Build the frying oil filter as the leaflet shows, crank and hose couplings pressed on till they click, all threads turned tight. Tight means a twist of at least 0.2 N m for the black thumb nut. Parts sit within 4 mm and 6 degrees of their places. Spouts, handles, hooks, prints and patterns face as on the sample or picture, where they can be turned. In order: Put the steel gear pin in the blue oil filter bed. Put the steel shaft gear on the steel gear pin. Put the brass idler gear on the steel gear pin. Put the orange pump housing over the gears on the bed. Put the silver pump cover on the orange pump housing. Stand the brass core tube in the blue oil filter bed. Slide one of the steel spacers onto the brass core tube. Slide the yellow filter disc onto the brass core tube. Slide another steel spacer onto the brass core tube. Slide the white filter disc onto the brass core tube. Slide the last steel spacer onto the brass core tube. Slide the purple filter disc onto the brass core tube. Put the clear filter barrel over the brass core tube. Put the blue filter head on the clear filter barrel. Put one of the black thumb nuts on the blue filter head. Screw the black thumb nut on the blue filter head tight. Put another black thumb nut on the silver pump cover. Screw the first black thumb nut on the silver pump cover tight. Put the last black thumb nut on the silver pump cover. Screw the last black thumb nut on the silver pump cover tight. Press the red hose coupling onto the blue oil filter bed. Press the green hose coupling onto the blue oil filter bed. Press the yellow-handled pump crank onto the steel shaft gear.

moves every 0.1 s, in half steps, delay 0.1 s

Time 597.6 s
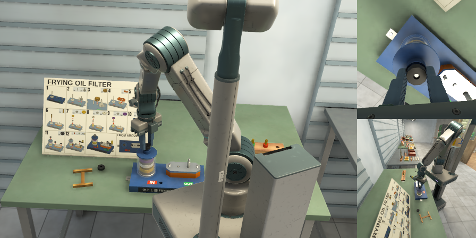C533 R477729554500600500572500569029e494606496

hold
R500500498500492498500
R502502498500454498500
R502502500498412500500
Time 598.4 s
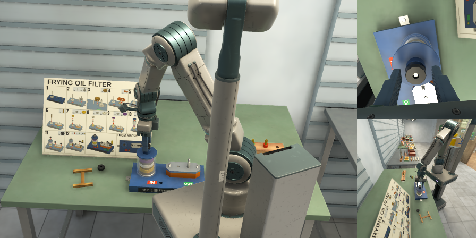C533 R477729554500600500504500600043e500604501

R502498500500436500500
R500500500500478500500
hold
hold
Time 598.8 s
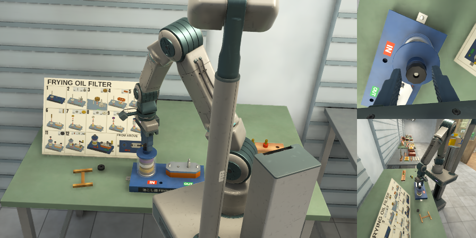C533 R477729554500600500455500589043e504603505

R502500500500502500477
hold
R500498500
hold
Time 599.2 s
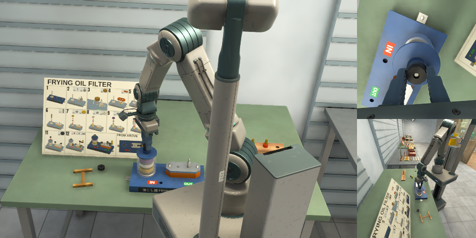C533 R477729554500600500456500590027e504602504

R500498500500506500500
R500498500500542500492
R500498500500574500500
R500498502500556500500
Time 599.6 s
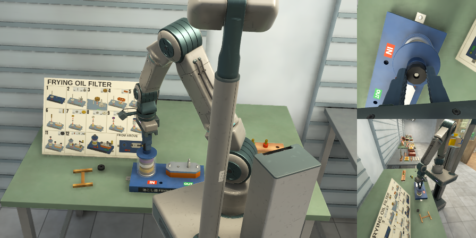C533 R477729554500600500476500597027e502603503

hold
hold
R500498502500500500500
R500498502500508500500
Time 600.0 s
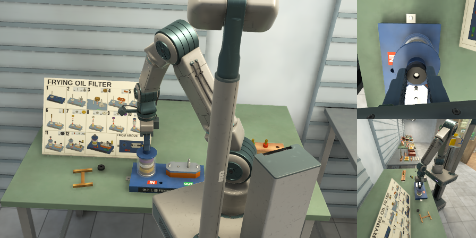C533 R477729554500600500493500600027e501603502

R500498502502542500500
R500498502502572500500
R500498502502554500500
R500498502502520500500
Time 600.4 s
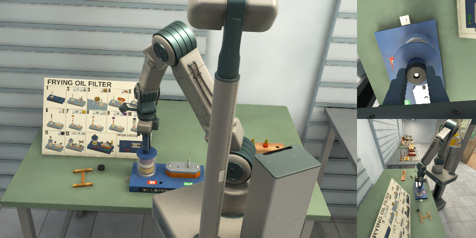C533 R477729554500600499522501598027e499604501

hold
hold
R500498502502542500500
R500498502502578500500
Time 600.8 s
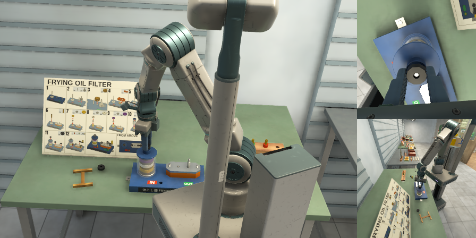C533 R477729554500600499531501595027e498604500

R500496502502558500500
R500496502502522500500
hold
hold
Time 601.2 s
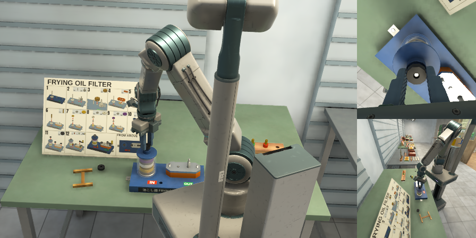C533 R477729553500600499564501577027e495606498

R500496502502542500500
R500496502502578500500
R500496502502558500500
R500496502502522498500
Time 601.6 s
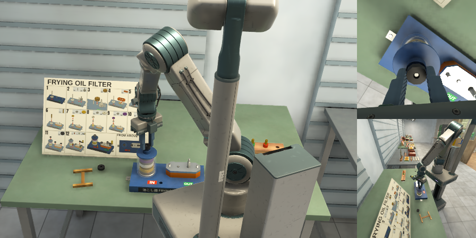C533 R477729553499600499586501551027e492607495

hold
hold
R500496502502500498516
hold
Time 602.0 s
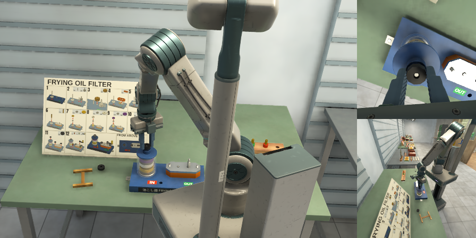C533 R477729553499600499588501547027e492607495

hold
hold
R500502498502492500500
R500502500500454500500
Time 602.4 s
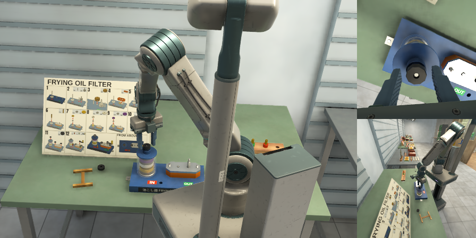C533 R477728554500600500588500548043e492607494

R502500500498412500500
R502500500498392500500
R502500500500390500500
R500500498500390500500
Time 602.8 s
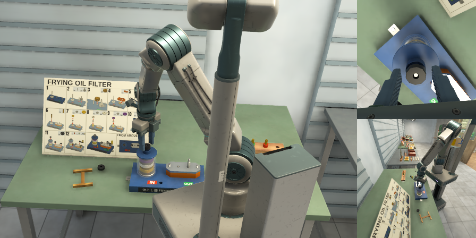C533 R477729554500600500550500586043e497605498

R500500500498396500500
R500500500498436500500
R498498500500478500500
hold
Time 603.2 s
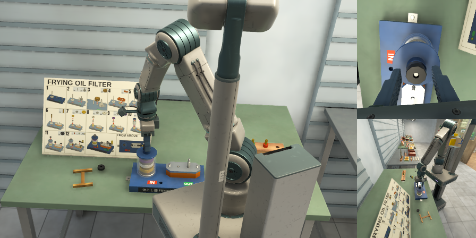C533 R477729554500600500484500599043e502603503

R500500500
hold
hold
R502500500
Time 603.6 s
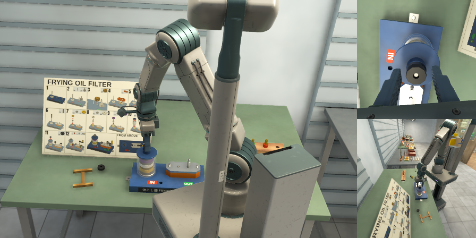C533 R477728554500600500482500598043e502603503

hold
hold
R500500500
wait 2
R500500500500500500477
hold
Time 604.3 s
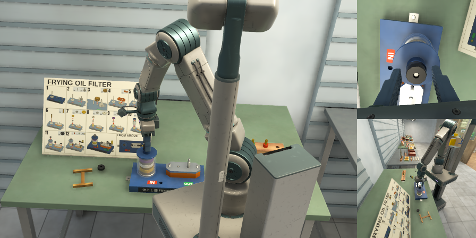C533 R477729554500600500482500598043e502603503

hold
hold
R500500500500524500500
R500500500500568500492
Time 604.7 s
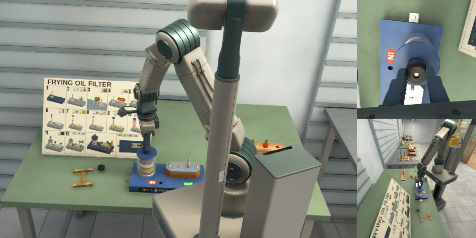C533 R477729554500600500482500598027e502603503

R500500502502598500500
R500500502502608500500
R500498502502584500500
R500498502502540500500
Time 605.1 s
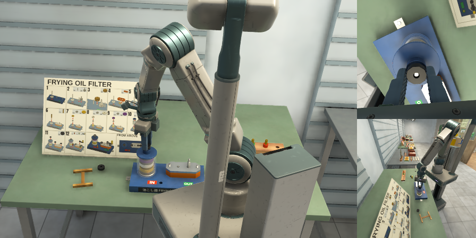C533 R477729553500600499552501585027e496605498

hold
hold
R500498502502500500516
hold
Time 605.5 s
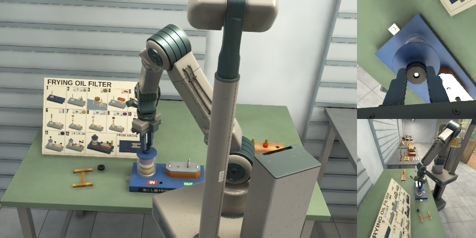C533 R477729553500600499560501580027e496605498

R500500500502498500500
hold
R500500500500492500500
R500500500500454500500
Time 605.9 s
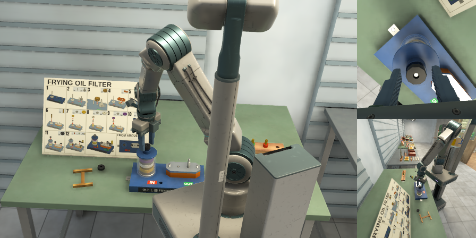C533 R477729554500600500560500580043e496605498

R500500500500412500500
R502500500500392500500
R502500500498390500500
R500500500498390500500
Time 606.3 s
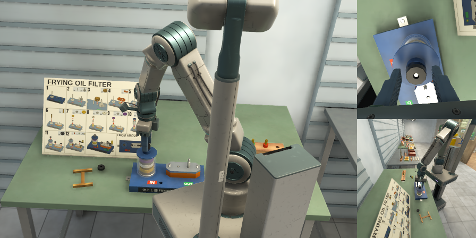C533 R477729554500600500509500600043e500603501

R498500500498396500500
R500500500500436500500
R500500500500478500500
hold
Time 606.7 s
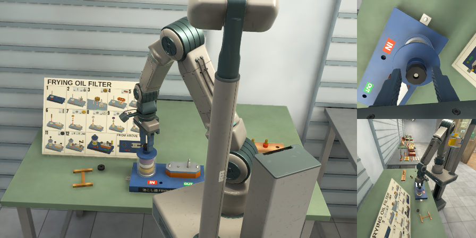C533 R477729554500600500443500582043e505602506

hold
R500500500500502500477
hold
hold
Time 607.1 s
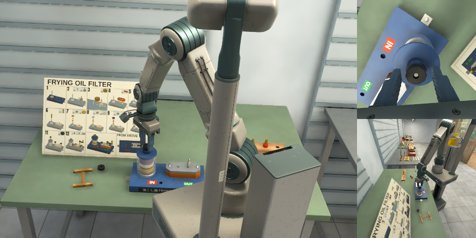C533 R477729554500600500442500582031e505602506

hold
R500498500500508500500
R500498500500546500492
R500498502500586500500
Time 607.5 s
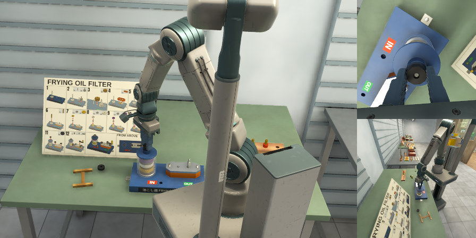C533 R477729554500600500448500586027e504602505

R500498502502604500500e471508473
R500498502502600500500
R500498502502562500500
R500498502502522500500
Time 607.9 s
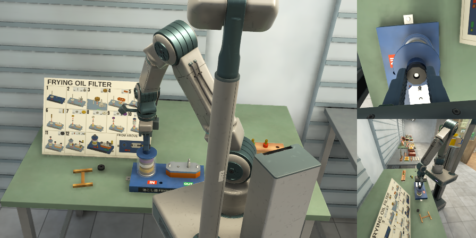C533 R477729554500600499517501599027e499604501

hold
hold
R500498502502498500516
hold
